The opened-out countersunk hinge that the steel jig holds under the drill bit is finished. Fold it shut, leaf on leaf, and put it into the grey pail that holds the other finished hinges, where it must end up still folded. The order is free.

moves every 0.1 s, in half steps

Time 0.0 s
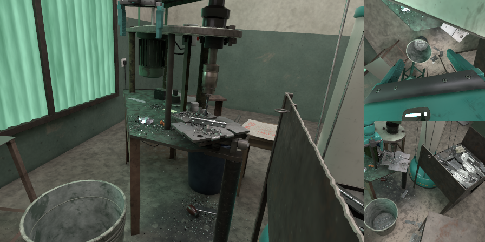C520 R467502430500600500595500469110e504400409

R503498499500500500460
R493504497500504500460
R480518491500508500460
R469536482503514499460
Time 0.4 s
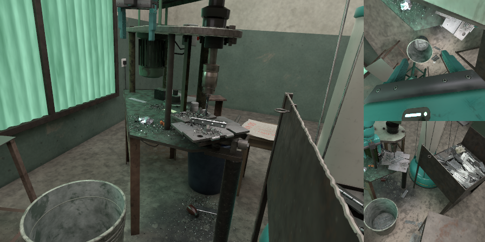C520 R464505428501600500594499465076e502402408

R462548468503520499461
R470560445502524501500
R484566427501524503500
R500564417502522501500
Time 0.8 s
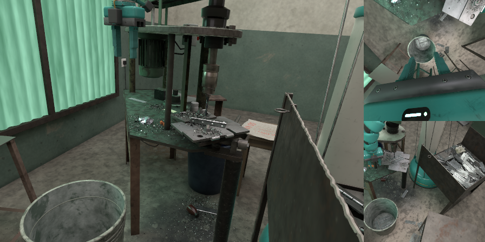C520 R459517418502600501588499452048e496415399

R512560413502520501500
R522558411502518501500
R528554412501516503500
R535550411500514500500
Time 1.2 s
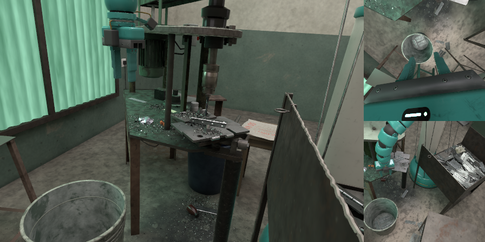C520 R463530400502600502580500441048e497423385

R539548412500514500500
R542546414500512500500
R546546415500512500500
R544540421500510500500e520532435
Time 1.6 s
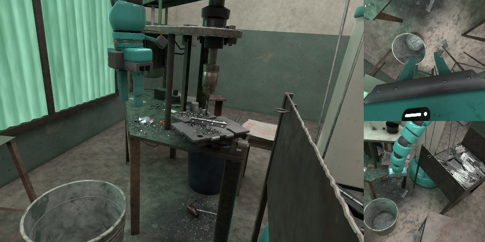C520 R471540381503600502574500433048e499429372

R539534432500508500500e525534439
R530526448500508500500e521530452
R521518463
R512508477499502502500
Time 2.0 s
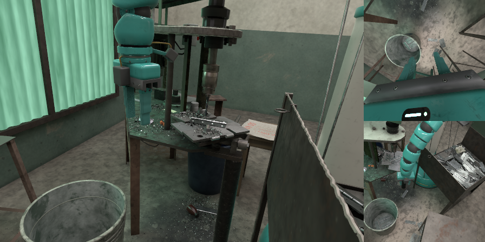C520 R478547369503600503571500429048e504434361

hold
hold
R502496501500500500500
hold
hold
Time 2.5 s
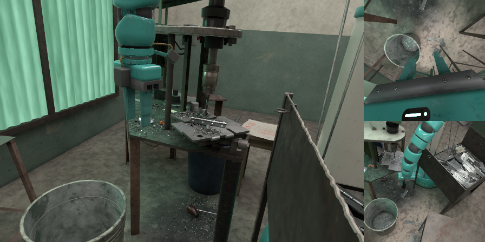C520 R478547368503600503571500429048e504434360

R504498502e504508495
Re516516489
R502498501e523520488
Re526526485
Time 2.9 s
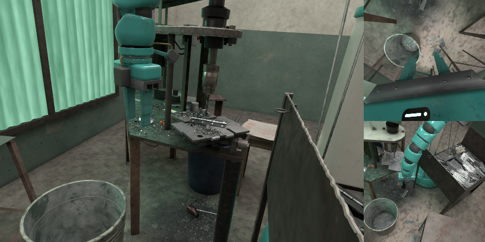C520 R478547368502600502570500429048e507436359

Re526530485
Re525530487
Re528532491
R503500503e528534495
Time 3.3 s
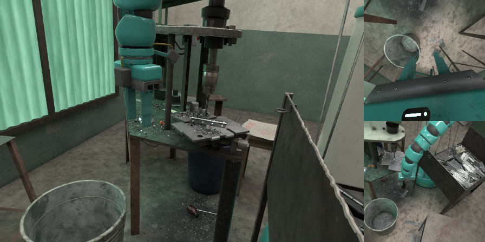C520 R478547368503600502570500429048e513441356

Re525530498
Re527532503
Re524532506
Re524532510
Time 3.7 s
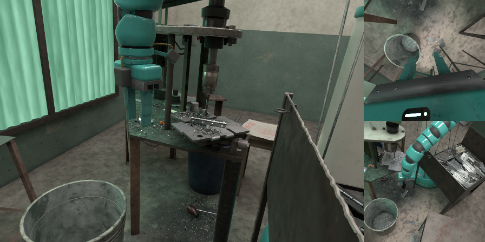C520 R478547368503600503571500429048e519447356

R499498502e521532516
R502498501e520530520
Re518530523
Re517528527
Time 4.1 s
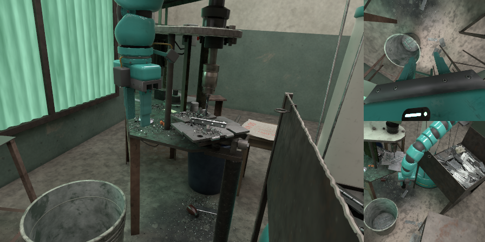C520 R478547368503600503571500429048e523453360

R502498501e516526533
Re514524539
Re508524541
Re506520542
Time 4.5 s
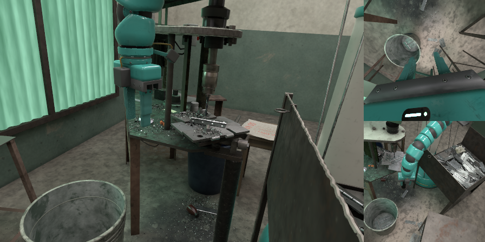C520 R478547368503600503571500429048e526457366

Re506518542
Re502518540
R504500502e500520539
R504500502e499518532
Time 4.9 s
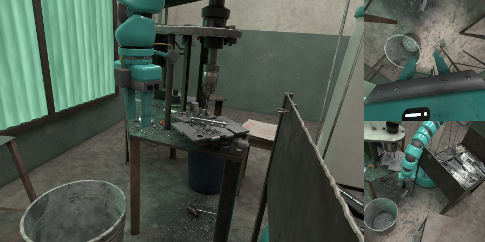C520 R478547368503600503571500429048e527461375

Re498516525
Re499514517
Re497514516
hold
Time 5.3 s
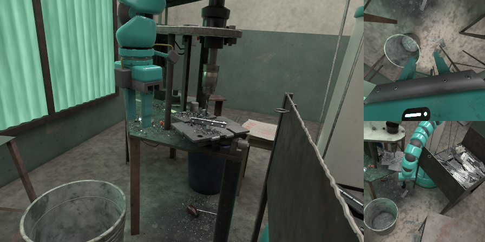C520 R478547368503600503571500429048e527465380

hold
Re499522508
Re501528512
R498494499
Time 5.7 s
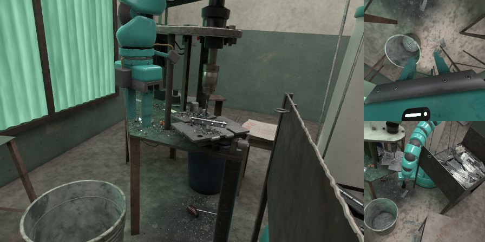C520 R478547368503600503570500429048e528468382

Re501518498
R502498501e502522496
Re504524491
R500496500e505520485
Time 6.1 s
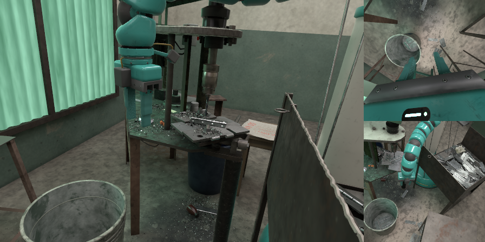C520 R478547368502600503570500429048e528470384

Re507524479
Re508530477
Re510536472
R502498501e511538470
Re512538468
Re512538468
Re512538468
Re512538468
Re512538468
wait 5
Re503522499
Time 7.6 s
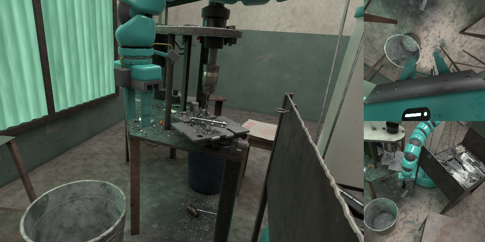C520 R478547368503600503570500429048e528470383

Re503528497
hold
Re502512486
R505502502e504520486
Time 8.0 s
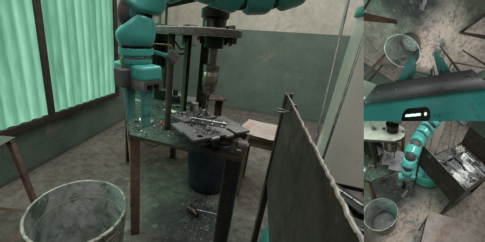C520 R478547368502600503571500429048e529475382

Re504516486
hold
hold
hold
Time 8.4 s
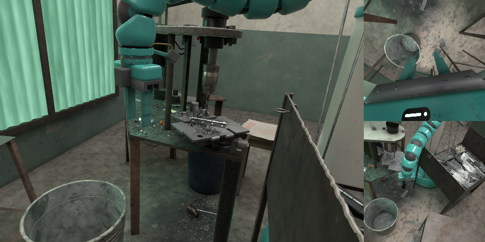C520 R478547368503600503571500429048e530477381

R516500514501502503500e515498511
R534502528500506504500
R551504542499508506500
R563506550501510507500
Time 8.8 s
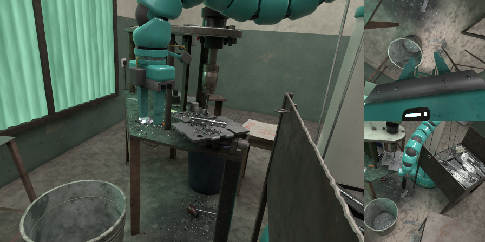C520 R486548375499600503567503426048e537479387

R576506555503512508500
R586506558503514508500
R593506556503516508500
R597504554503514508500
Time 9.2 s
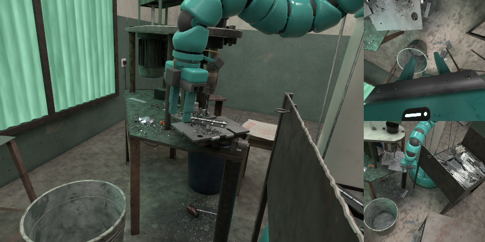C520 R503548386493600506559509420048e558484398

R597504552504512506500
R597504554506510507500
R594506555505510509500
R594508559502510510500
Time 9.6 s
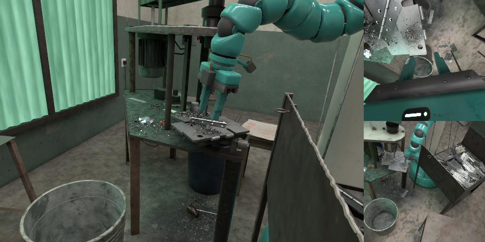C520 R523549397487599510552516416048e581486406

R588508563500510511500
R583508565498514514500e619498507
R571508566495522517500e615500492
R562510567492528518500e600498487
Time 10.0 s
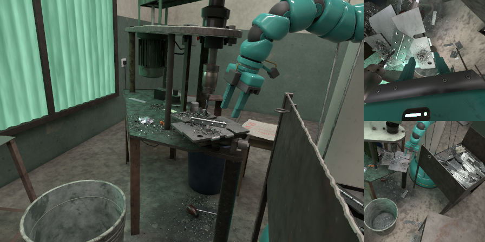C520 R539551411477597509539518410048e606486408

R541506560490530517500e572498486
R526504551488530517500
R515504541489532515500
R506502536489532515500
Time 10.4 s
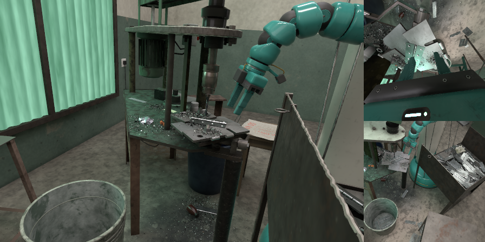C520 R544552421468594508516513402048e618486406

R502500529487532514500
R497500527487532514500
R494500524488530512500
R496498520491528511500
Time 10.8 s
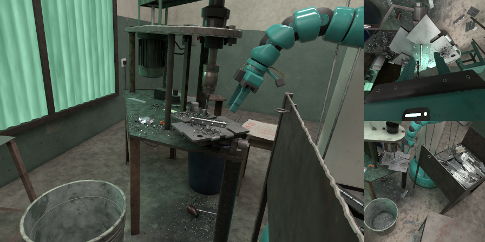C520 R543552427461592507492504400048e619488402

R497498516492522509500
R499500513495516507500
R501500507497508503500
hold
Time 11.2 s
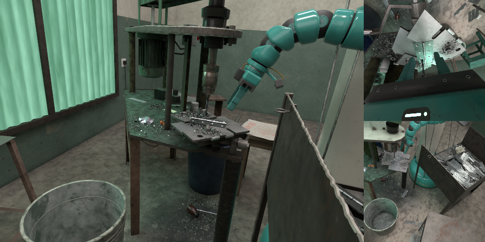C520 R542552429458591507483500402048e619489400

hold
hold
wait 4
R493506495502506501500
R484514493503512499500
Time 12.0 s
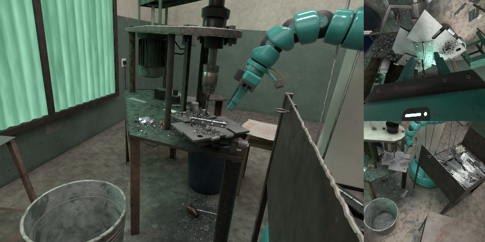C520 R542552429458591507482500402048e619490400

R475524491504516500500
R473530492504518500500
R475534493504514500500
R478532495504510500500
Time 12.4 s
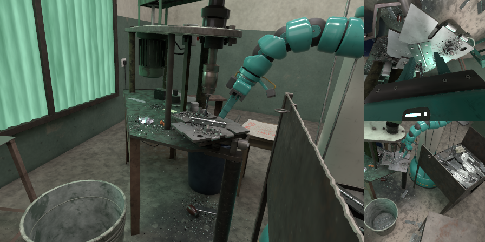C520 R536559427460590515470503405048e612494394

R488530497
R494524499503500499500
R497516503
R499512502
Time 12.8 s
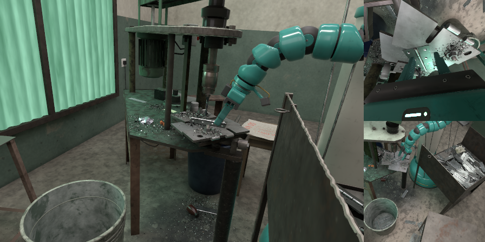C520 R534565427461590518469505405048e609497393

R503510499
R503508499
hold
R503502499
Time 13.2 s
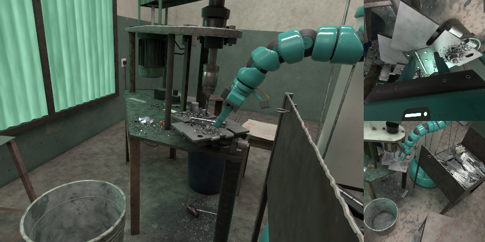C520 R534566427461590518469505405048e609497393

R503502499
hold
hold
R503502499501500498497
R503500499503500499500
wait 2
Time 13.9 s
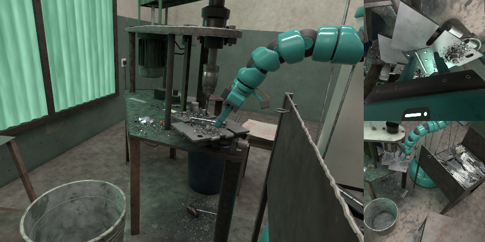C520 R534566427461590518469506405045e609497393

R504502502500500500497
hold
R504500502500500500497
R504500500
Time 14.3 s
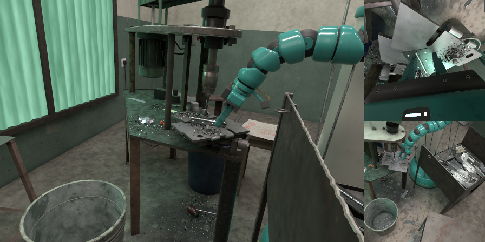C520 R534566427461590518469505405039e609497393

R510500498501498498497
R517500492499494497500
R527500488500490496497
R539500486500486496500
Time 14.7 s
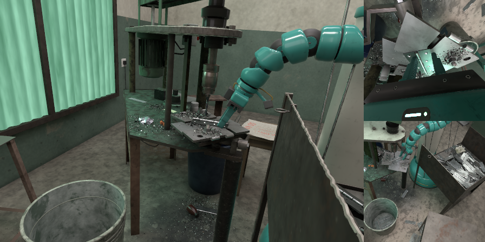C520 R536567426462591517471505404036e612496394

R545500483498484495500
R550500481499484493500
R550500481499482493500e541484507
R547500482501482494500
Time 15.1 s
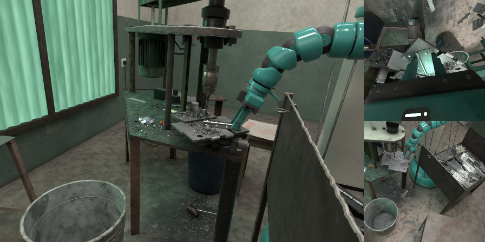C520 R546567422464593512483506402036e621493396

R537502486502486496500
R527502488503490497500
R518506495509496495500
R510508498512498497500
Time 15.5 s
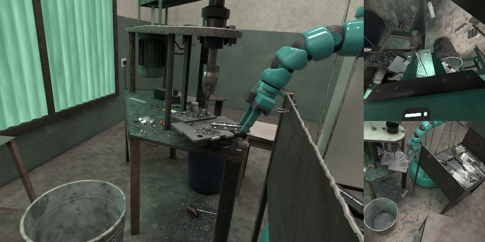C520 R553567420466593511492509401036e626491396

R504506500510500498500
hold
hold
R503504499
R503504499500500500490
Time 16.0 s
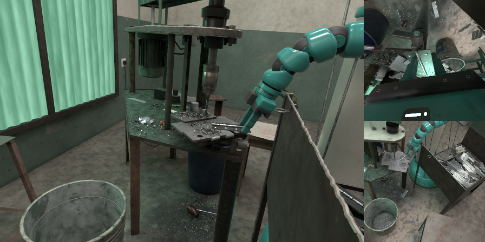C520 R554567420466593515493514401036e626492394

hold
R503504499498500499500
hold
R503502499496500500500
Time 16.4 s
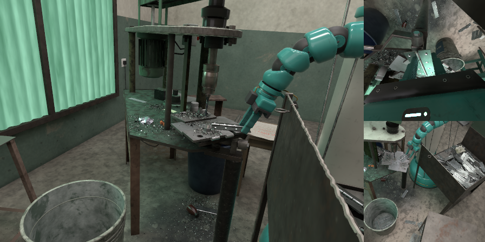C520 R554567420466593515493514401036e627492394

R503502499489500500500
R503500499482502501500
R503498499473504501500
R502498501469504502500
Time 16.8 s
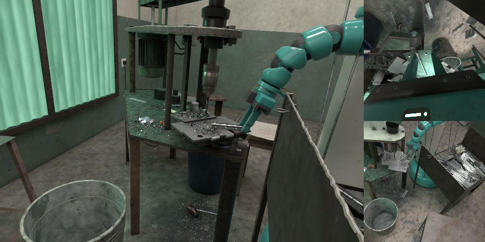C520 R554567419465594504492501400036e627490400

R504496502464506502500e491498535
R503494503466506503500e486506516
R499494502479504504500
R500496500
